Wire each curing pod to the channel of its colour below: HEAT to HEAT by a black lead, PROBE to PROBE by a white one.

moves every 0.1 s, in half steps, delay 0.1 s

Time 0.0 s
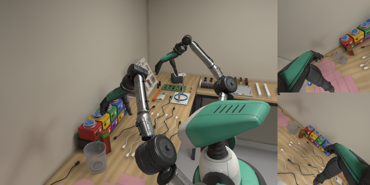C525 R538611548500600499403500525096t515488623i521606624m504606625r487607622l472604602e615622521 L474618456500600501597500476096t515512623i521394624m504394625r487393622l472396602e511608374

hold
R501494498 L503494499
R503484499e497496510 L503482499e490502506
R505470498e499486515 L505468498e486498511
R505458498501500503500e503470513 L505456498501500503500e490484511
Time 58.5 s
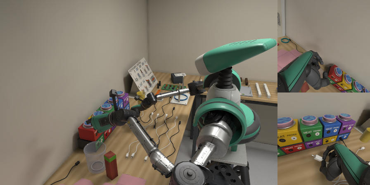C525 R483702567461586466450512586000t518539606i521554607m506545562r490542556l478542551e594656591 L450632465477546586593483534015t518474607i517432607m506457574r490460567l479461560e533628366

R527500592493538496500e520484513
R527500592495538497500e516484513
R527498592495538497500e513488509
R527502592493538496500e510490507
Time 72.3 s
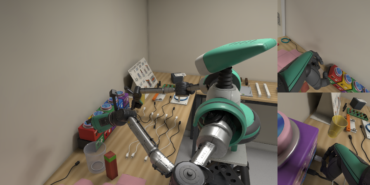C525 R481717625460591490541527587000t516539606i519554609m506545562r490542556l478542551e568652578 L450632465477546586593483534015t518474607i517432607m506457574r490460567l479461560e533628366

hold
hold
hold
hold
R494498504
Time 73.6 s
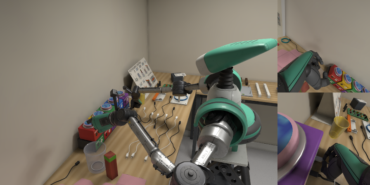C525 R479717626461591490542527587000t514539606i519555609m506545562r490542556l478542551e562648574 L450632465477546586593483534015t518474607i517432607m506457574r490460567l479461560e533628366

hold
hold
R498500499
R509500496t505513492
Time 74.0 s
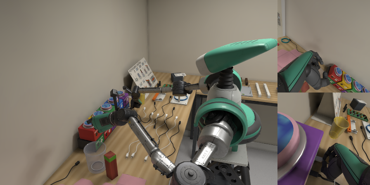C525 R479717626461592491542526587000t514539606i519555609m506545562r490542556l478542551e563649574 L450632465477546586593483534015t518474607i517432607m506457574r490460567l479461560e533628366

R508502497t504508494i502491493m500499503r500500502l501499501
R504498500t503503498i501496497m500499506r500499504l501497503
R507488499t502493502i499507499m500499510r500499506l501498507
R513478500500498500500t502489500i499512499r500499504e527496523
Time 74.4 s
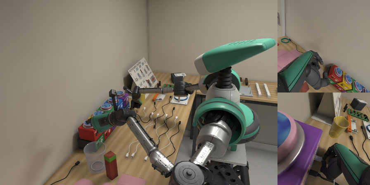C525 R479717626461591491541527587000t516539606i519554608m506544565r490542558l479540552e566651577 L449632465477546586592483534015t518474607i517432607m506457574r490460567l479461560e533628366

R523468498501490503500t500488501i498512500m500500505l500500504
R529460497502480505500t500494499i499506500m500500502r500500502
R535462489502470505500i500501500m500500502r500500502l500500502
R536464482503464504500t500498500i500502500r500500502
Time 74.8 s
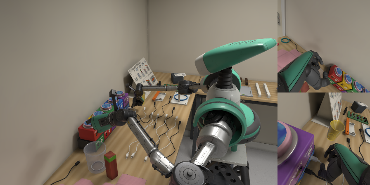C525 R484710625460591489534526590012t518528607i517566608m506544573r490541563l479539558e577651585 L450632465477546586593483534015t518474607i517432607m506457574r490460567l479461560e533628366

R537470476504464505500r500500502
R536476469504464506500t499498500
R534484464504462506500r500499501
R532488463504462506500r500499501
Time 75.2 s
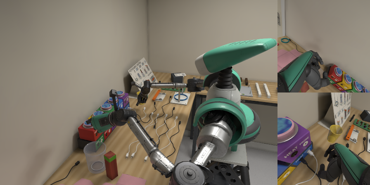C525 R492704620460590481508524597015t518526607i517568608m506544574r490541565l479539560e594651593 L450632465477546586593483534015t518474607i517432607m506457574r490460567l479461560e533628366

R531492462502464505500
R530496459502464505500
R528498458504464506500
R529500456504464506500
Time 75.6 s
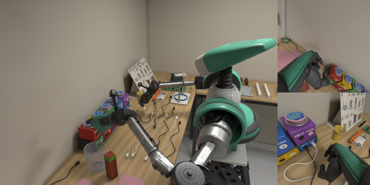C525 R499702611463589473480521596015t517526606i517568608m506544574r490540566l479539560e607648597 L450632465477546586593483534015t518474607i517432607m506457574r490460567l479461560e533628366

R529500456504464506500
R529500456504462506500
R529500456502462505500
R529500456503464504500
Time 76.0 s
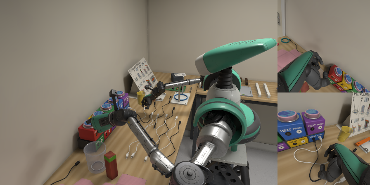C525 R505702601467588466454517587015t517526606i517568608m506544574r490540566l479539560e617642599 L450632465477546586593483534015t518474607i517432607m506457574r490460567l479461560e533628366

R528500458504464505500
R528500458504464506500
R528502458504464506500
R527506455504464506500
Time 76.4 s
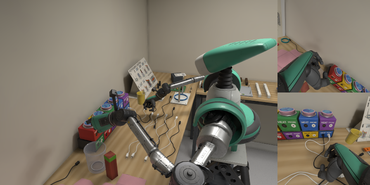C525 R512702592473588460432512572015t517526606i517568608m506544574r490540566l479539560e624636600 L450632465477546586593483534015t518474607i517432607m506457574r490460567l479461560e533628366

R527510455504462506500
R526514457503462504500
R524522461503464504500
R521532463504464506500
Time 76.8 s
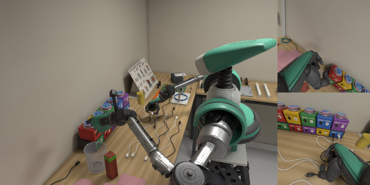C525 R518704582481588457414507551015t517526606i517568608m506544574r490540566l479539560e628631600 L450632465477546586593483534015t518474607i517432607m506457574r490460567l479461560e533628366

R517540471504462506500
R513546480504464505500
R506548488504470505500
R504548493503478504500
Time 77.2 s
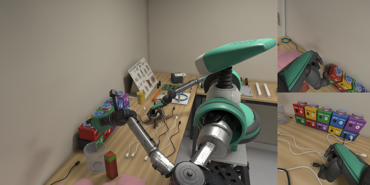C525 R522712576489589455404502527015t517526606i517568608m506544574r490540566l479539560e627634600 L450632465477546586593483534015t518474607i517432607m506457574r490460567l479461560e533628366

R502538496501488503500
R501526498
R500514500500498500500
hold
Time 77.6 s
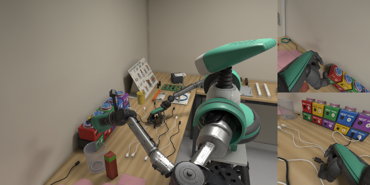C525 R523720575492589455401500517015t517526606i517568608m506544574r490540566l479539560e625640599 L450632465477546586592483534015t518474607i517432607m506457574r490460567l479461560e533628366

hold
hold
hold
R496506498t500505500i500495500e495498502
R495512497
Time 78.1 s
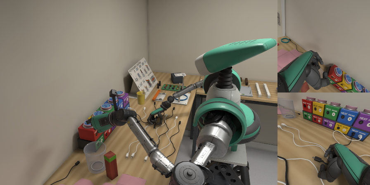C525 R523721575493589455401500516015t517526606i517568608m506544574r490540566l479539560e625640599 L450632465477546586593483534015t518474607i517432607m506457574r490460567l479461560e533628366

R493512496
R496512498t500499500
R498510499t501502499i501495498m500500498r500500498l500500498
R500508500t500501500i500499500m499500500r499500500l500500499
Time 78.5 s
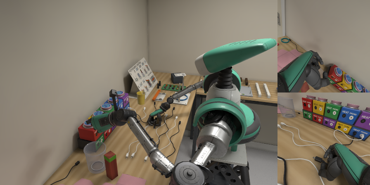C525 R522723575493589455401500516008t517530606i518564608m506544574r490540566l479539560e623642599 L450632465477546586592483534015t518474607i517432607m506457574r490460567l479461560e533628366

Rt500503499i501495498m500500499r500500499
Rt500507498i501492497m500500497r500501498l500500498
Rt500510496i502489495r500500497l501500497
Rt501510496i502490495m500500497r500500497
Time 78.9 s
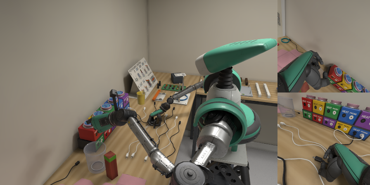C525 R521724575492589455401500516003t518533604i519559606m506544572r490540565l478539559e623642598 L450632465477546586593483534015t518474607i517432607m506457574r490460567l479461560e533628366

Rt501508497i502492497m500500497r500500497l501501498
Rt501508497i501492497m500500497r500500497l501501498
Rt501508497i501491497m500500497l500500498
Rt501509496i501490496m500500497r500501497l500500498
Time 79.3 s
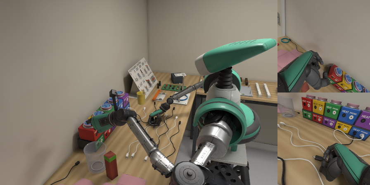C525 R521724575492589455401500516000t518538604i520555605m506544568r490540561l479540555e623642598 L450632465477546586593483534015t518474607i517432607m506457574r490460567l479461560e533628366

Rm500500497l500500498
Rt501510495i501490495m500500497r500501497l500501498
Ri502490495m500501498l500501498
R503500499r500501498
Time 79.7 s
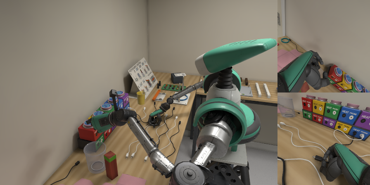C525 R521724575492589455401500516000t518538604i519554606m506544564r490541558l479540553e623642598 L450632465477546586593483534015t518474607i517432607m506457574r490460567l479461560e533628366

R503484499498502499500i502489495m500501499l500501499
R501462498498506499500
R497448501496518498500t501508496i501492496r499501499
R495446497493530496500t501505498i501495498
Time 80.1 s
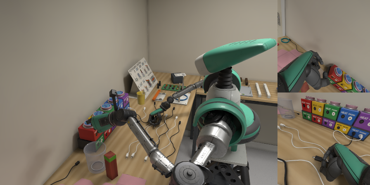C525 R521720575492589455402500519000t517538605i519553607m506545563r490542556l478542551e624640599 L450632465477546586592483534015t518474607i517432607m506457574r490460567l479461560e533628366

R488448496491536495500t501506498
R480450494489536495500t501508496i501493496
R471456492489536495500t501510495i502492495
R465464489489538495500t501511494i502490494
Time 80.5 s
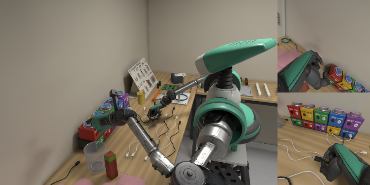C525 R519709574484586452409505541000t517537606i519553607m506545563r489543556l478542551e626634600 L450632465477546586593483534015t518474607i517432607m506457574r490460567l479461560e533628366

R459472488491538495500t501509495i501491495
R454478485491538495500t501510494
R450486484491538495500t501509495
R450492484491538495500t502508496i495495497
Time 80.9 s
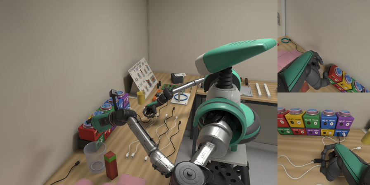C525 R510703571474584452424512563000t517538606i525551607m506545563r489543556l478542551e622640599 L450632465477546586592483534015t518474607i517432607m506457574r490460567l479461560e533628366

R450496484491538495500t502509496i495494497
R450498484489536495500t503508496
R450498484491536495500t503510495i501491494
R451500482491536495500t503507497i501494496
